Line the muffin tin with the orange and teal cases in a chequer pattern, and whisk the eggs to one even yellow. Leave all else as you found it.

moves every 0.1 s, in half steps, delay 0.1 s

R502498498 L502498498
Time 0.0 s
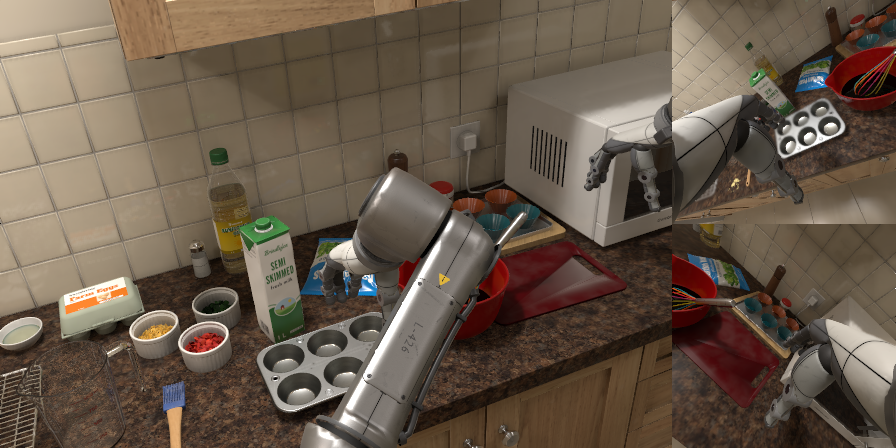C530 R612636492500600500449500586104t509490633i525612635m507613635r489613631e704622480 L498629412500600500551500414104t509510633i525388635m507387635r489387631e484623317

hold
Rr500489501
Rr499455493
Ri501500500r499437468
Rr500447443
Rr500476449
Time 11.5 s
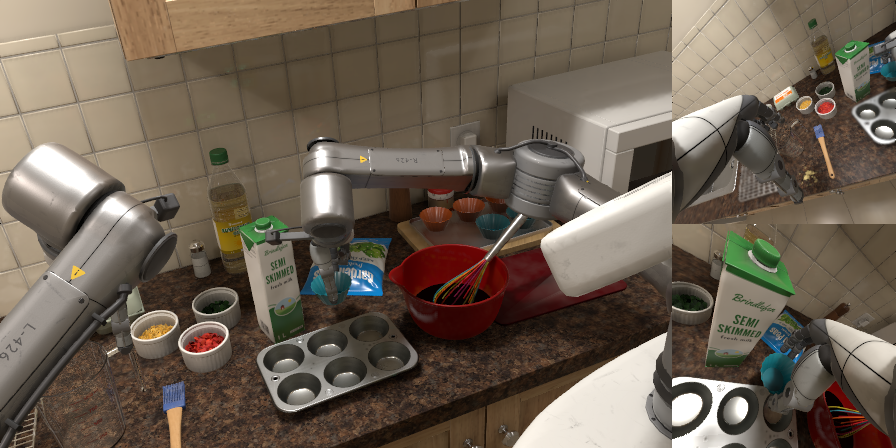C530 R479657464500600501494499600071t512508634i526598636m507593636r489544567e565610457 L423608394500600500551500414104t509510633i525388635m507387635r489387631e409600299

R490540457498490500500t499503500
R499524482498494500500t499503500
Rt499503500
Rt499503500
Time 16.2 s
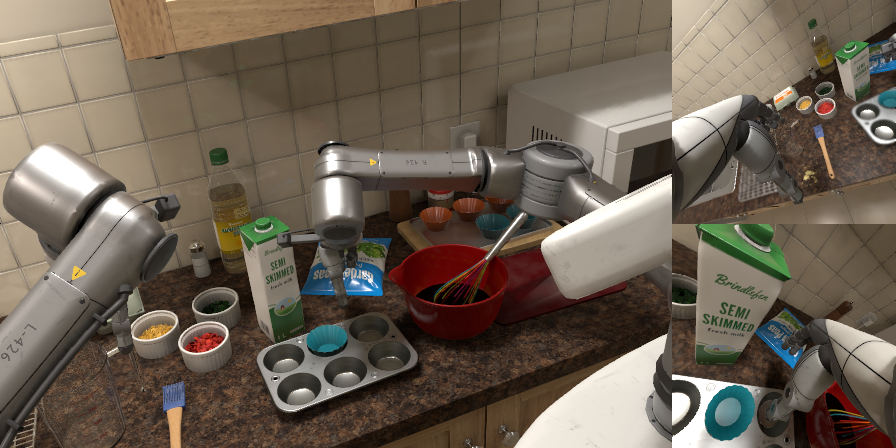C530 R486657478500600500497500600093t510496634i526606636m507605636r489543571e576608461 L423608394500600500551500414104t509510633i525388635m507387635r489387631e409601299

R557478597500512500500
R561482595502510500500e544502510
R563486595502510500500
R567490594502512502500
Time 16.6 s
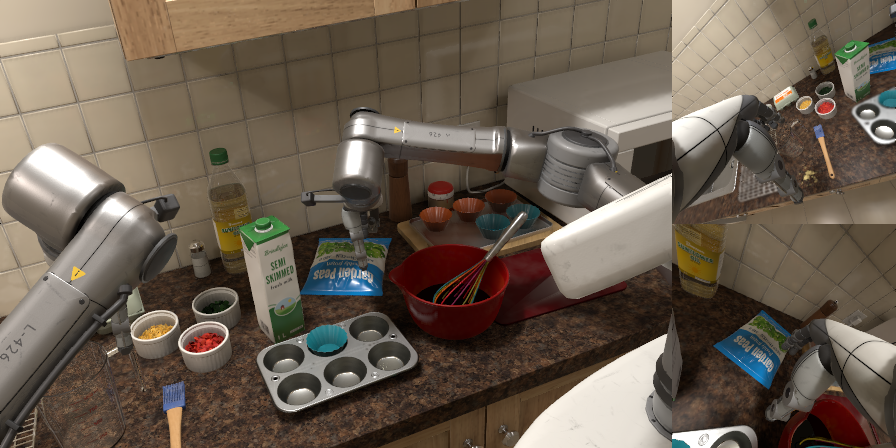C530 R496653496500600500504500600093t510496634i526606636m507605636r489543571e583607463 L423608394500600500551500414104t509510633i525388635m507387635r489387631e409601299

R569490592502512502500
R571492588502510500500
R576492586500510500500
R580494582500512500500
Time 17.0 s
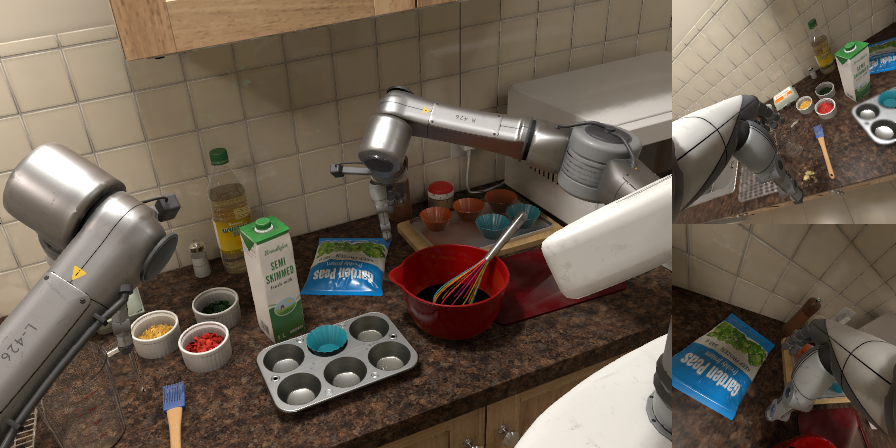C530 R510651515500600500512500599093t510496634i526606636m507605636r489543571e591606464 L423608394500600500551500414104t509510633i525388635m507387635r489387631e409601299

R582496578502512500500
R586500579502510500500
R586502575502510500500
R588502573502512500500
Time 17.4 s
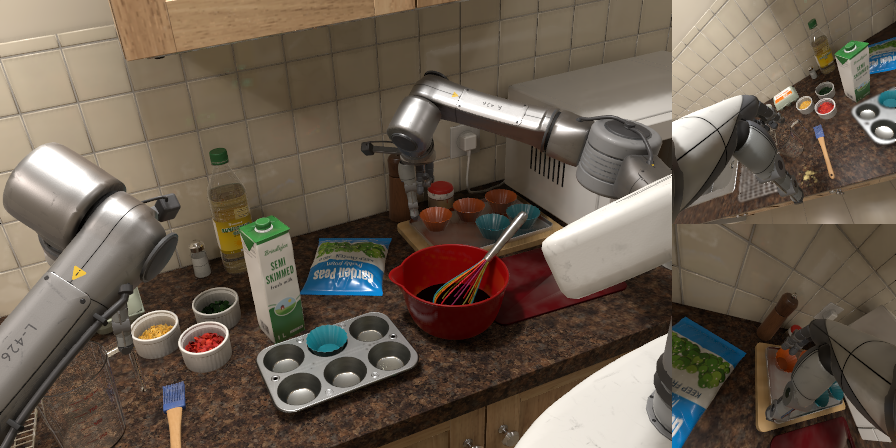C530 R526651533500600500520500598093t510496634i526606636m507605636r489543571e599606465 L423608394500600500551500414104t509510633i525388635m507387635r489387631e409601299

R592504569502512500500
R595506565502510500500
R595508563502510500500e518516501
R595512559500512502500
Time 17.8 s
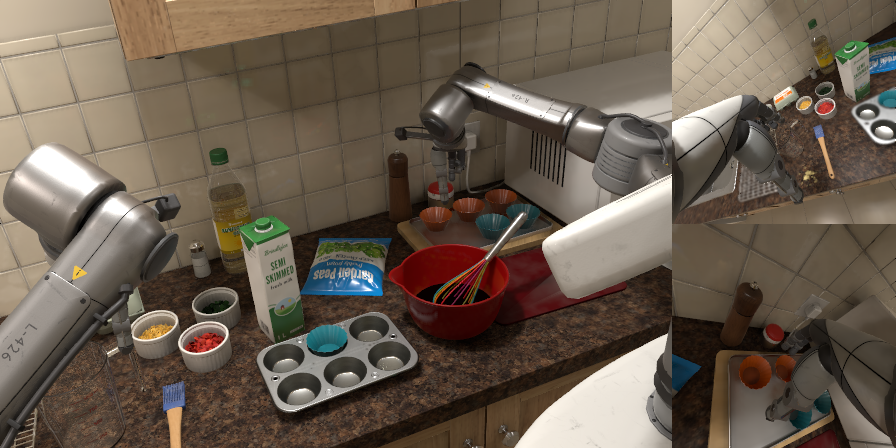C530 R545652548500600500527500596093t510496634i526606636m507605636r489543571e605606465 L423608394500600500551500414104t509510633i525388635m507387635r489387631e409601299

R597518557500512500500
R597520553502510500500
R596528549502510500500
R580534540502510500500
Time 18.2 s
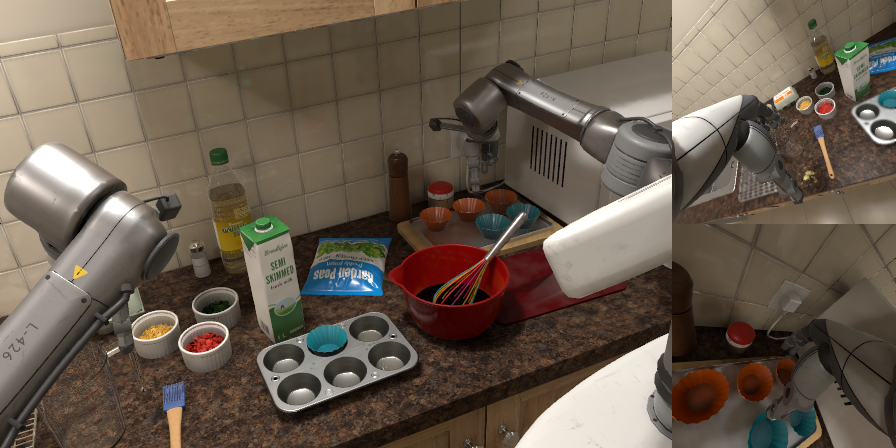C530 R564655560500600499535501594093t510496634i526606636m507605636r489543571e608608465 L423608394500600500551500414104t509510633i525388635m507387635r489387631e409601299

R553536525502508500500
R527530511
hold
hold
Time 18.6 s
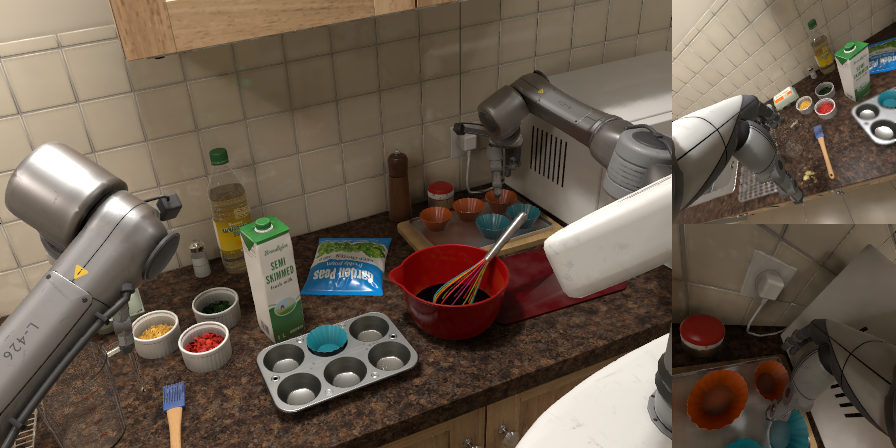C530 R577663567499600499540501592093t510496634i526606636m507605636r489543571e609612465 L424608394500600500551500414104t509510633i525388635m507387635r489387631e409601299

hold
hold
hold
hold
R498498494
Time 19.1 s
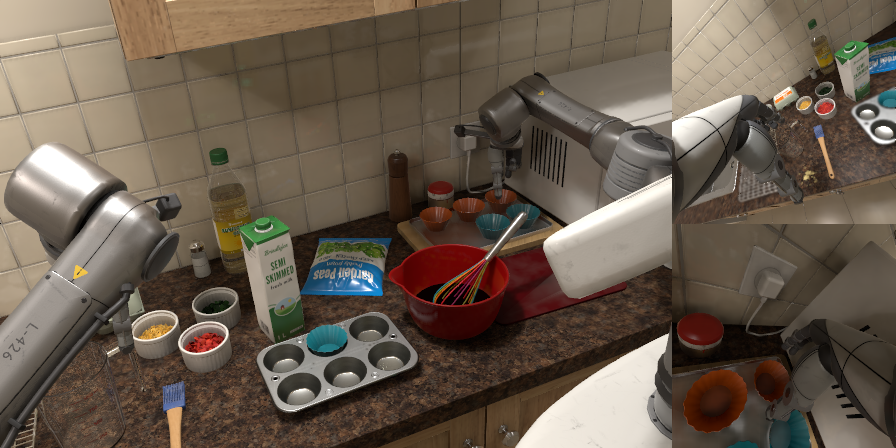C530 R577663567499600500540500592093t510496634i526606636m507605636r489543571e609612465 L424608394500600500551500414104t509510633i525388635m507387635r489387631e409601299

hold
hold
hold
R500510496t501503500i500498500m500497500
R500524496t501507500i500494500m500494500
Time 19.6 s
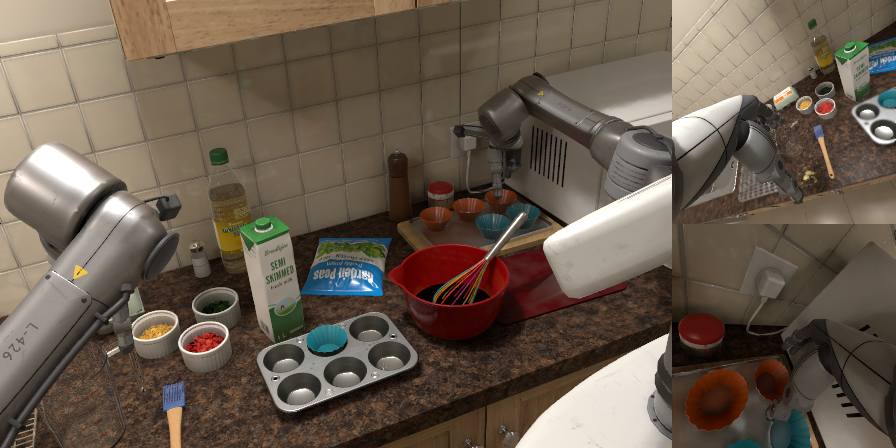C530 R577663567499600500540500592093t510496634i526606636m507605636r489543571e609612465 L424608394500600500551500414104t509510633i525388635m507387635r489387631e409601299

R500530496500500498500t502510500i500491500m500491500
R502526496t502510500i500490500m500490500
R500520496t501505500i500491500m500495500
R500512496t501505500i500497499m500495499
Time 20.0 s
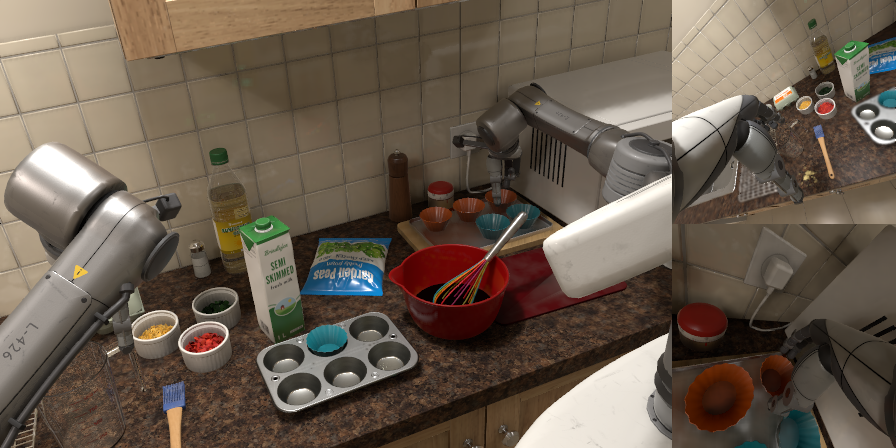C530 R576669567500600500540500592071t512507634i526595636m507595636r489543571e609614465 L423608394500600500551500414104t509510633i525388635m507387635r489387631e409601299

R500504496i500497499
Rt500503500i500501500m500498500r500500499
Rt500503500r500500498
Rr500500497
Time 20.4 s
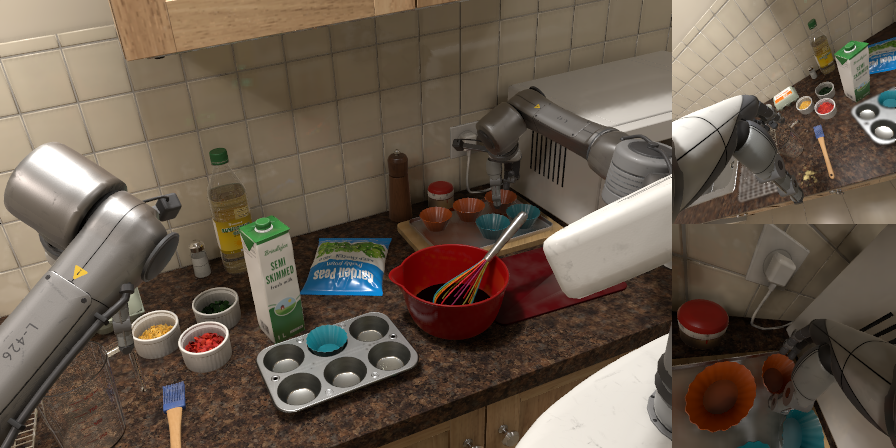C530 R576670567500600500540500592068t512509634i526593635m507594635r489543570e608615465 L424608394500600500551500414104t509510633i525388635m507387635r489387631e409601299

Rt500504500i500498500m500496500
Rr500501498
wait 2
R502478496
R498456494500496500500
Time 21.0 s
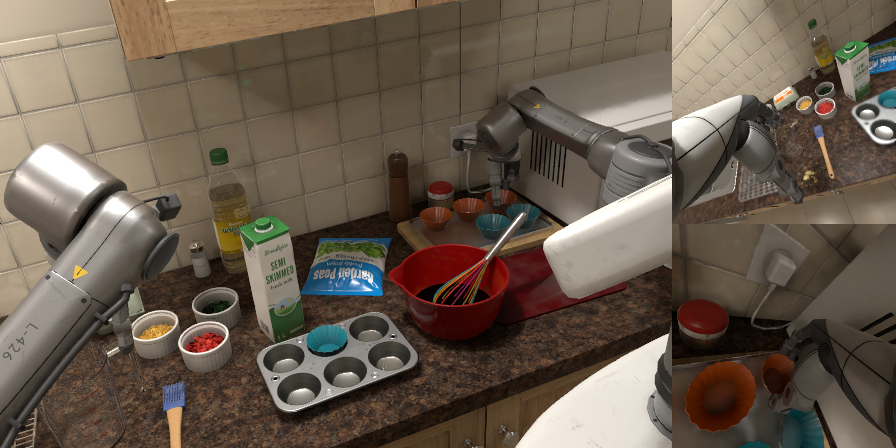C530 R576670567500600500540500592067t512509634i526592635m507593636r489544567e608615465 L423608394500600500551500414104t509510633i525388635m507387635r489387631e409601299

R485430483500486500500
R470416470500476500500t500499500i500499500m500501500r500499504
R452420457500472500500m500501500
R462452466500480502500
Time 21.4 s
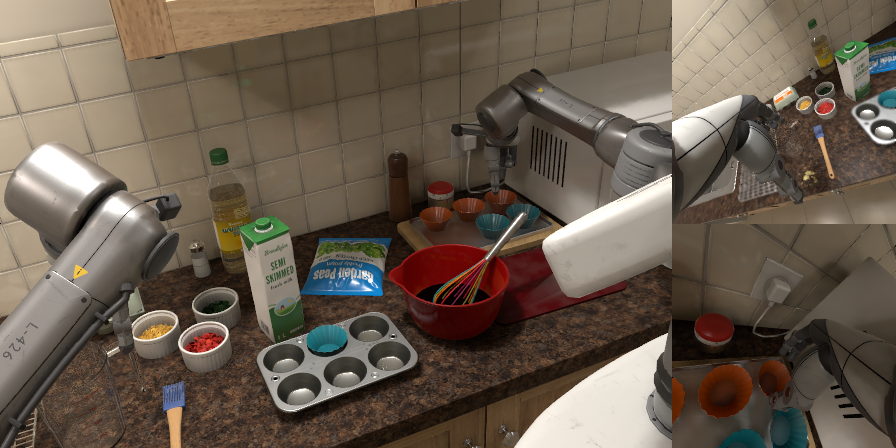C530 R572656563501600500529499596062t512512634i526591635m507590635r489544569e614608465 L424608394500600500551500414104t509510633i525388635m507387635r489387631e409601299

hold
R498500498
hold
hold
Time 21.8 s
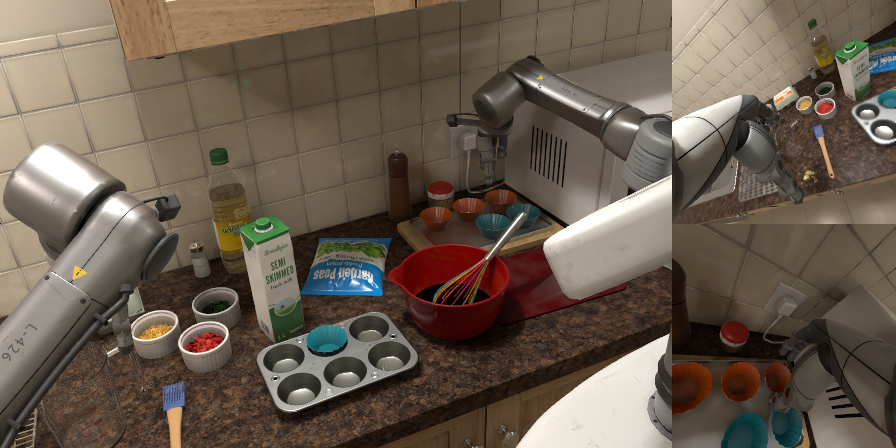C530 R568653560500600500523500597063t512511634i526591635m507591635r489543571e615608465 L423608394500600500551500414104t509510633i525388635m507387635r489387631e409601299

hold
R516484505500504500500t500498500i500502500m500502500
R529478516500510500500t499494500i500506500m500506500
R539510524500518500500t499491500i500509500m500509500
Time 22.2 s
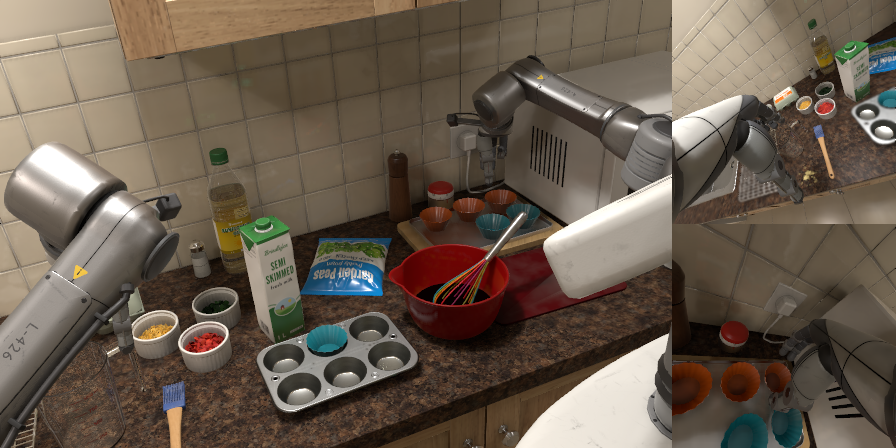C530 R570651561500600500525500597065t512510634i526592635m507592635r489543571e614606465 L424608394500600500551500414104t509510633i525388635m507387635r489387631e409601299

R539552524500522500500t498489500i500510500m500510500
R529568518500520500500t498490500i500509500m500509500
R514556507502514500500t499494500
R504530498502508498500
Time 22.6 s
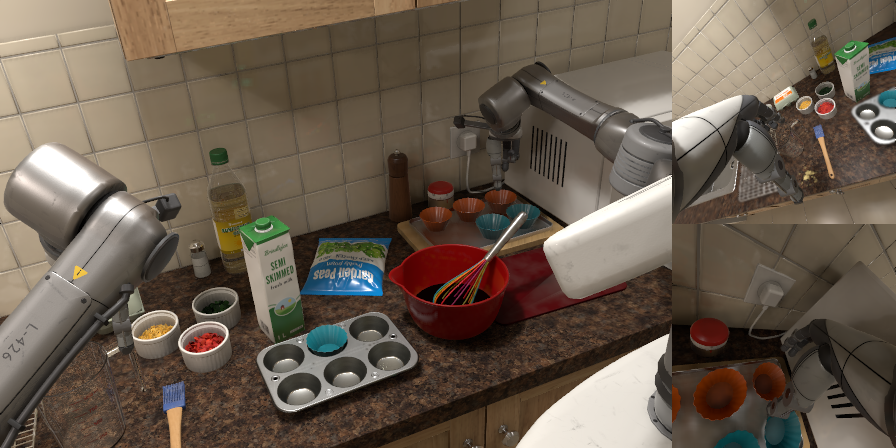C530 R576659566499600499536501593088t510499634i526603636m507603635r489543571e610610465 L423608394500600500551500414104t509510633i525388635m507387635r489387631e409601299

R502510494
hold
hold
R500510498t500501500i500499500m500499500
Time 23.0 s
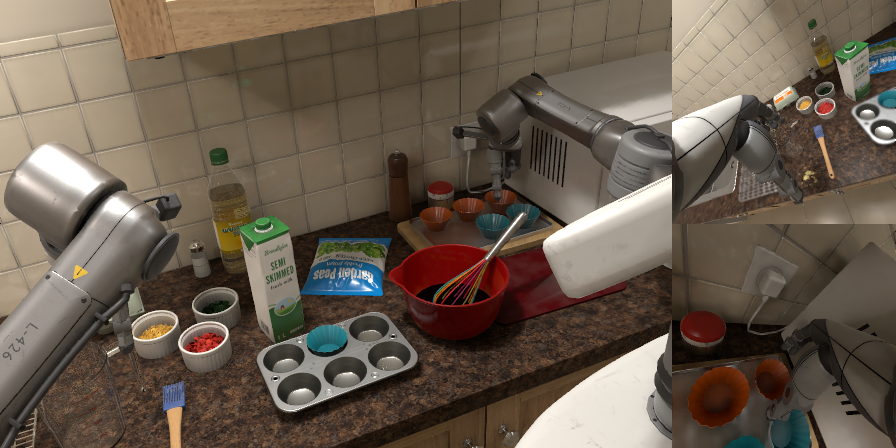C530 R576663566500600500540500592093t510496634i526606636m507605635r489543571e610612465 L424608394500600500551500414104t509510633i525388635m507387635r489387631e409601299

R500524498t501505500i500495500m500495500
R500530498500500502500t501508500i500492500m500492500
R502526498t502510500i500490500m500490500
R502518496t502510500i500490500m500495500
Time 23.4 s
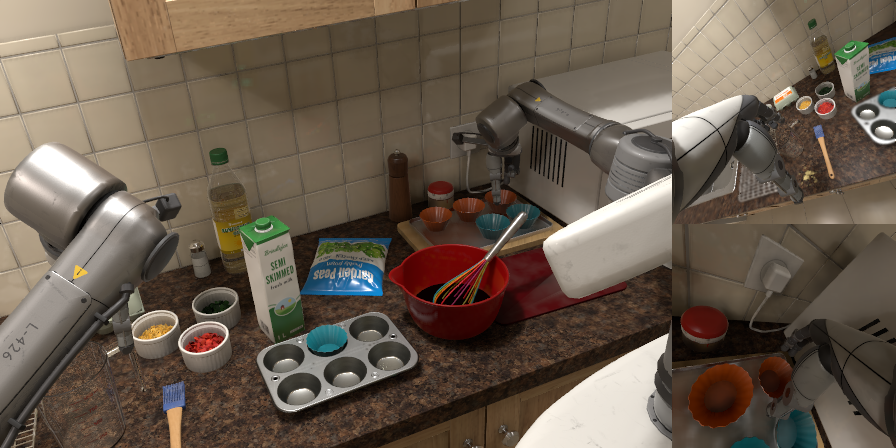C530 R576667566500600500540500592083t511501634i526601636m507601635r489543571e609614465 L423608394500600500551500414104t509510633i525388635m507387635r489387631e409601299

R502512496t500503500i500499500r500500499
Ri499500500m500499500r500500501
Rt500499500i500498500m500495500
Rt500503500i500497500m500498500r500500499
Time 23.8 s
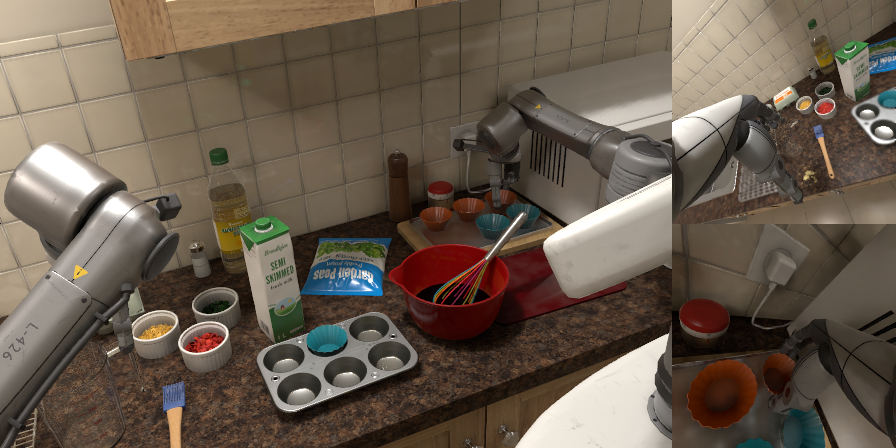C530 R576671566499600500540500592071t512508634i525594636m507595635r489543571e609615465 L424608394500600500551500414104t509510633i525388635m507387635r489387631e409601299

R500498496r500500497
Rt500505500i500499500
Rt500504500m500498500r500501497
Rt500503500
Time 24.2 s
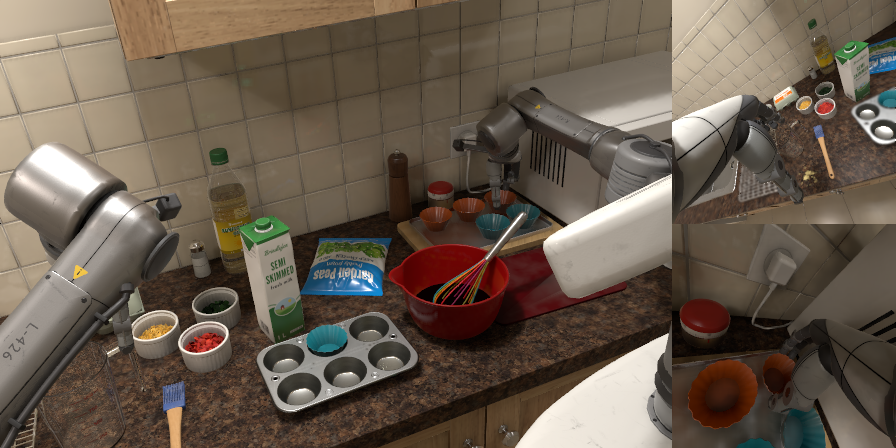C530 R576671566499600500540500592068t512509634i526592636m507594635r489544568e609615465 L424608394500600500551500414104t509510633i525388635m507387635r489387631e409601299

Rt500503500
Rt500503500i500498500
hold
hold
R502498496
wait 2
R502476496
R500454494500496500500
R485428485500486500500
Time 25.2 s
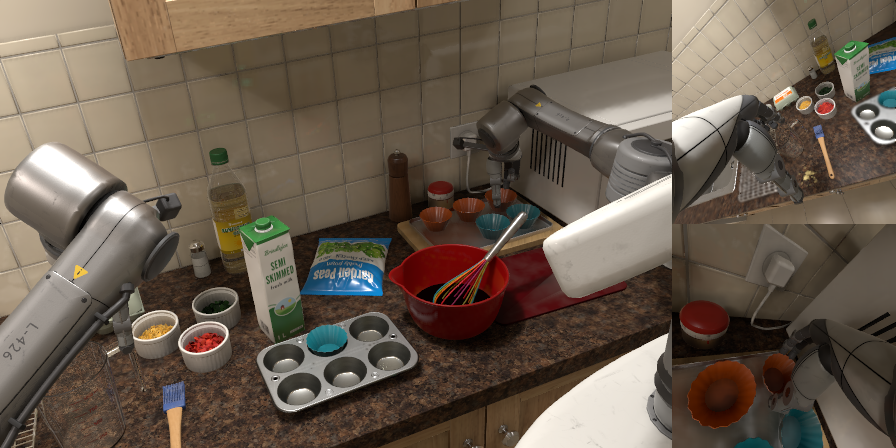C530 R576668566499600500539500592067t512509634i526592636m507594636r489545567e610615465 L423608394500600500551500414104t509510633i525388635m507387635r489387631e409601299

R467416472500476500500
R448418457500470500500
R433432444500468500500
R423448438500468500500
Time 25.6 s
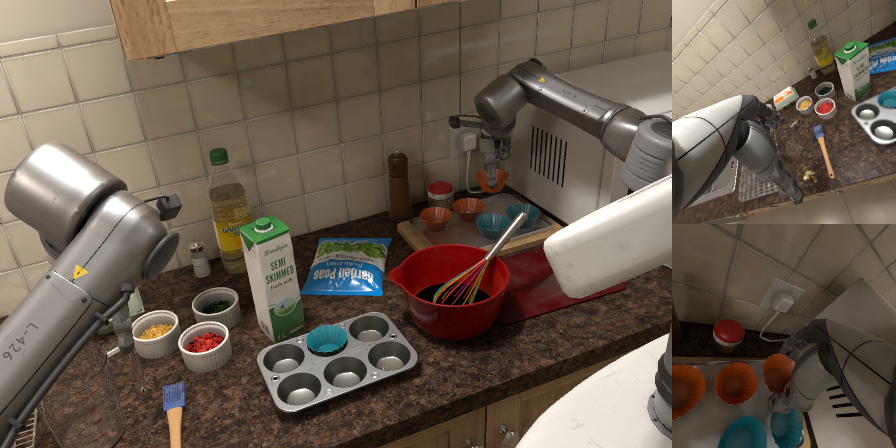C530 R568653560500600500523500597067t512509634i526592636m507594636r489545567e615608465 L424607394500600500551500414104t509510633i525388635m507387635r489387631e409601299

R419456434498468500500
R418464430498468500500
R418470428498466502500e496502500
R420476426498468502500
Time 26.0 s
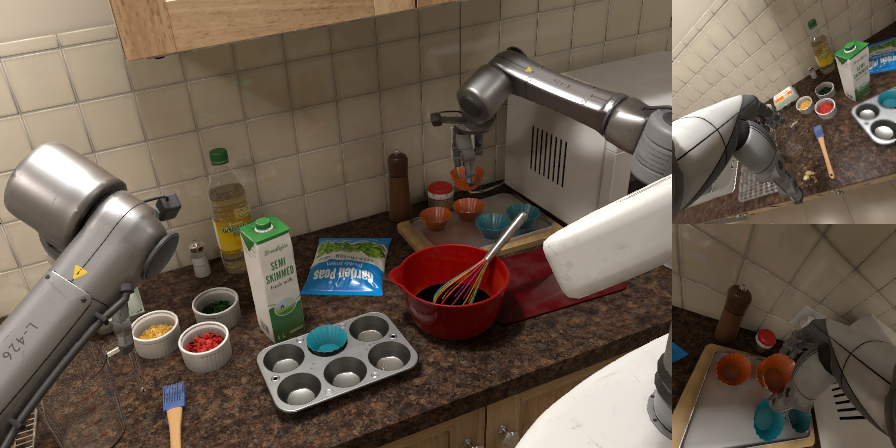C530 R551644546500600501500499600067t512509634i526592636m507594636r489545567e618604464 L423608394500600500551500414104t509510633i525388635m507387635r489387631e409601299

R422482424498468500500
R422484420500468500500
R424488416498468502500
R426490416498468502500
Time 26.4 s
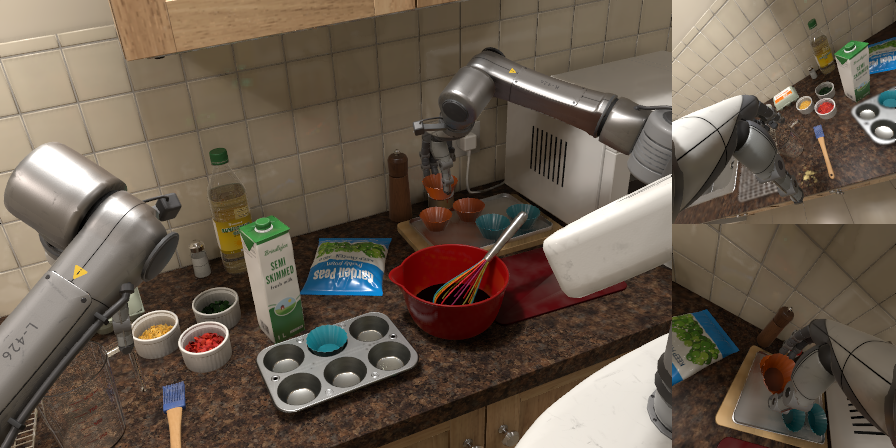C530 R535640531500600501477499597067t512509634i526592636m507594636r489545567e617604464 L423608394500600500551500414104t509510633i525388635m507387635r489387631e409601299

R428492414498468500500
R433494410500468500500
R435496408498468502500
R437498407498468502500
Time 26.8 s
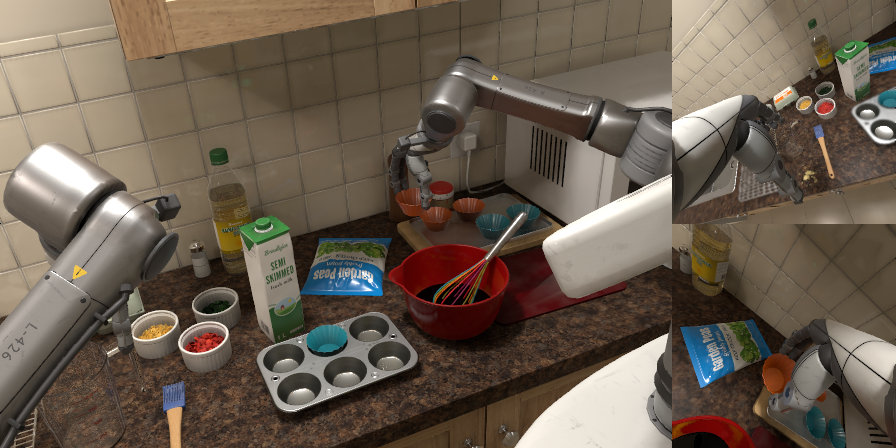C530 R518639510500600501453499588067t512509634i526592636m507594636r489545567e614604464 L423608394500600500551500414104t509510633i525388635m507387635r489387631e409601299

R441500407498468500500
R445504405500468500500
R447506403500468500500
R449510401498468502500
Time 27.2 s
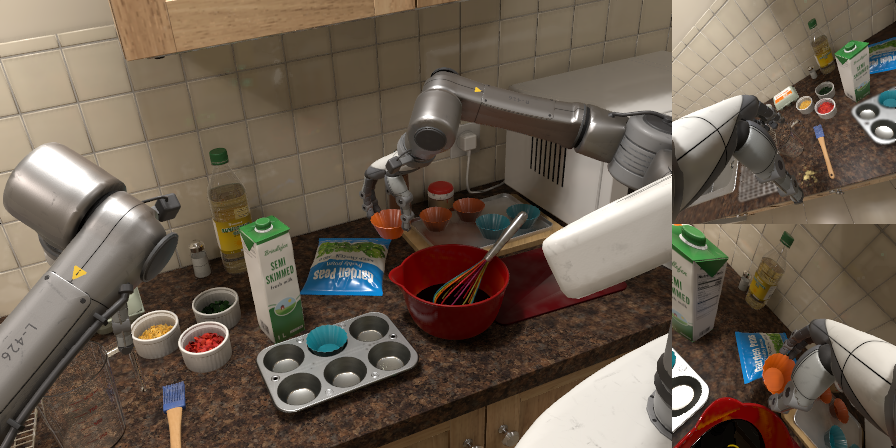C530 R508640493500600501436499577067t512509634i526592636m507594636r489545567e610604465 L423608394500600500551500414104t509510633i525388635m507387635r489387631e409601299

R453510401498468502500e468520502
R457516400498468500500e466524502
R459518400498468500500t499503500
R461522400498468500500t499503500
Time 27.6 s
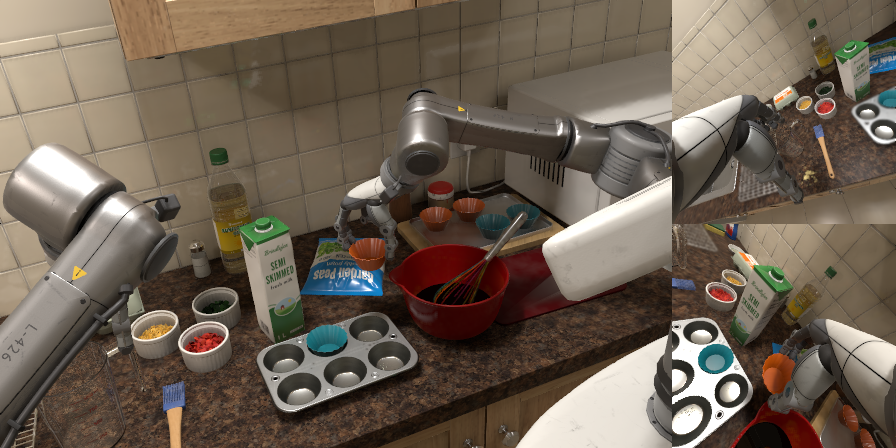C530 R497643473500600501420500560067t512509634i526592636m507594636r489545567e604607465 L423608394500600500551500414104t509510633i525388635m507387635r489387631e409601299

R463528398500468500500t499503500
R467534400500468500500t499503500
R471540402498468502500t499503500
R475552411498468502500t499503500
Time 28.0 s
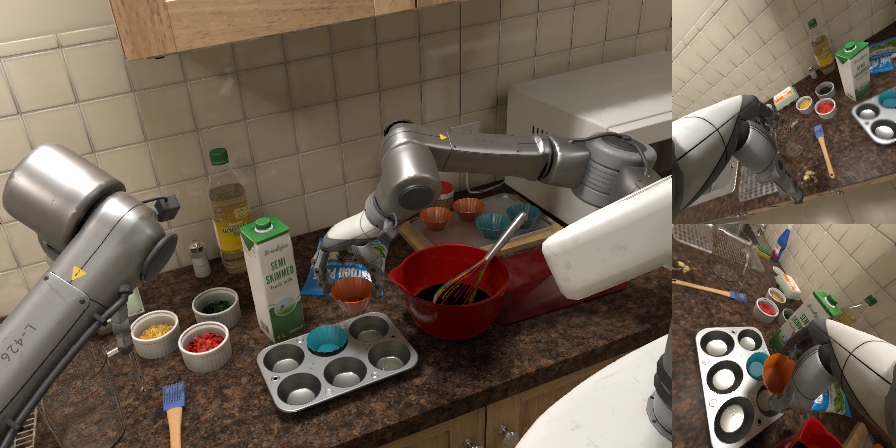C530 R489650452500600501408500540067t512509634i526592636m507593636r489545567e596611465 L423608394500600500551500414104t509510633i525388635m507387635r489387631e409601299

R480560425498470500500t499503500
R487558451498476500500t499503500
R495548474500484500500t499503500
R501528490500492502500t499503500
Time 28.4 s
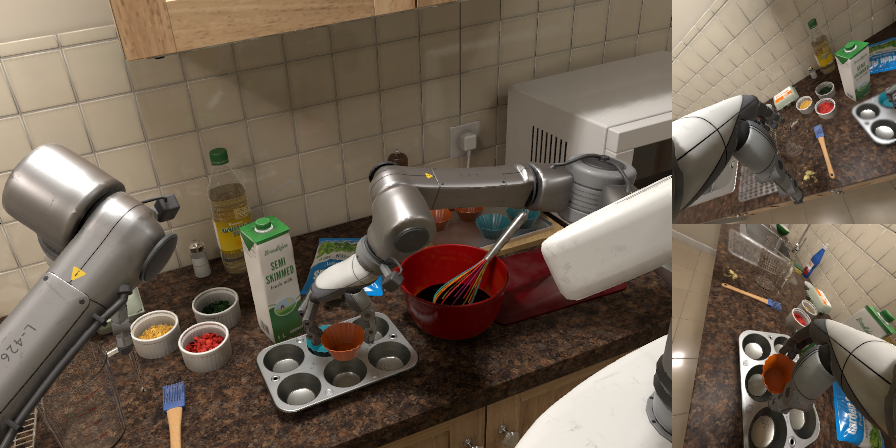C530 R485662438500600501402500521067t512509634i526592636m507593636r489545567e590620464 L423608394500600500551500414104t509510633i525388635m507387635r489387631e409601299

Rt499504500
Rt499504500
Rt499503500
Rt499503500
Rt499503500
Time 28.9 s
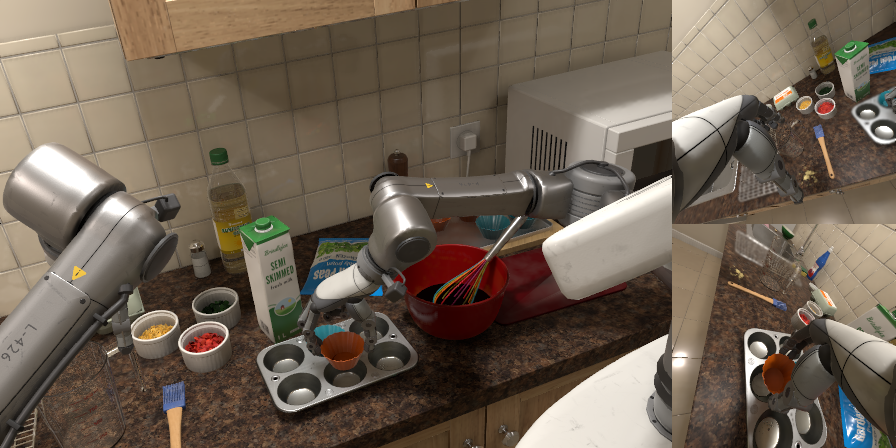C530 R485664438500600500402500520067t512509634i526592636m507593636r489545567e591622464 L423608394500600500551500414104t509510633i525388635m507387635r489387631e409601299

R504498502t499503500
Rt499503500
Rt499503500
Rt499504500
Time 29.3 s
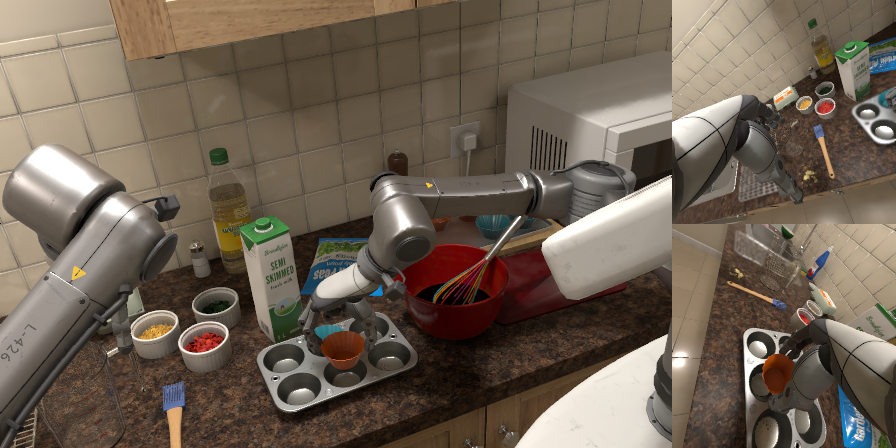C530 R485664438500600500402500520067t512509634i526592636m507593636r489545567e591622464 L423608394500600500551500414104t509510633i525388635m507387635r489387631e409601299

Rt499504500
Rt499503500
R502508498t499503500
R502524496t499503500
R502538494500498500500t499503500
R500538496t499503500
R500532498t499503500
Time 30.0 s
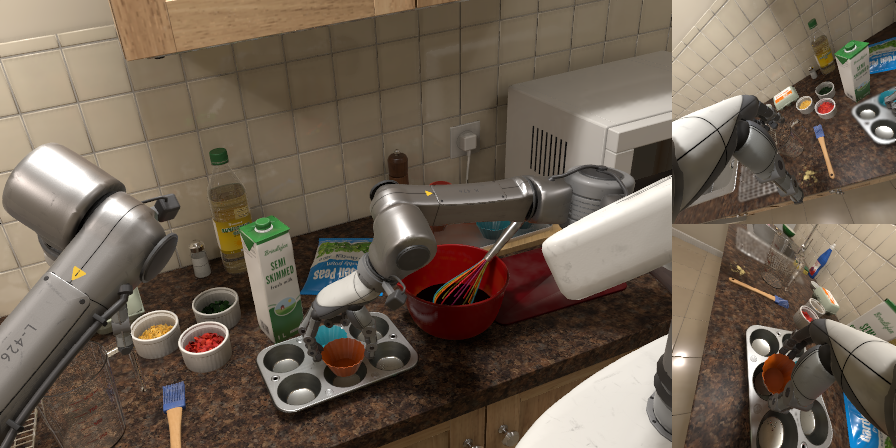C530 R485669438500600500402500519067t512509634i526592636m507593636r489545567e591624464 L423608394500600500551500414104t509510633i525388635m507387635r489387631e409601299

R502522498t499504500
R504512498t499504500
R504504498t499503500
Rt499503500
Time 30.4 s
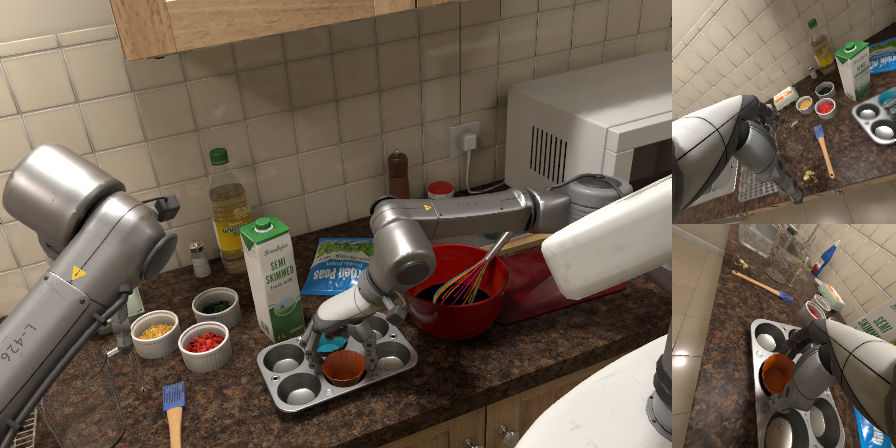C530 R485674437500600500402500519067t512509634i526592636m507593636r489545567e591627464 L423608394500600500551500414104t509510633i525388635m507387635r489387631e409601299

Rt499503500
Rt499503500
Rt499502500i500499500m500499500
Rt500501500i500500501m500499500
Rt500499500i500501500m500501500
Ri500501500
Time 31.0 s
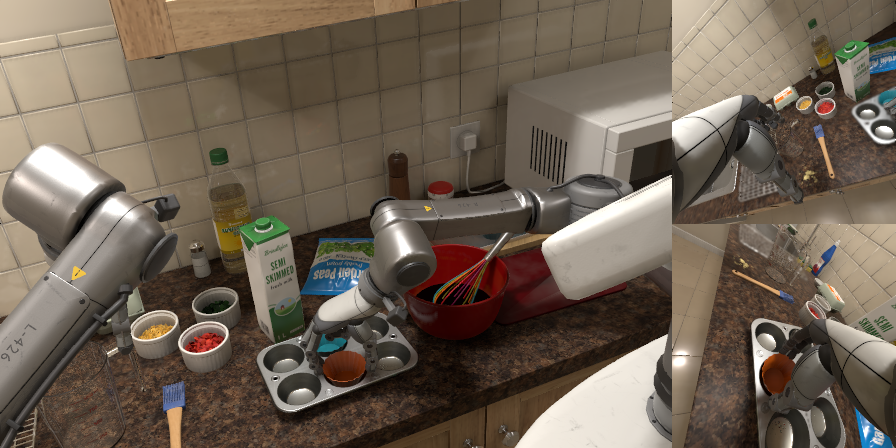C530 R485674437500600500402500519068t512508634i526592636m507594636r489545567e591627464 L423608394500600500551500414104t509510633i525388635m507387635r489387631e409601299

Rt500499500i500501499m500502500
Rt500498500i500502500m500502500
Rt499495500i500506500m500505500
Rt499492500i500510500m500508500r500499502
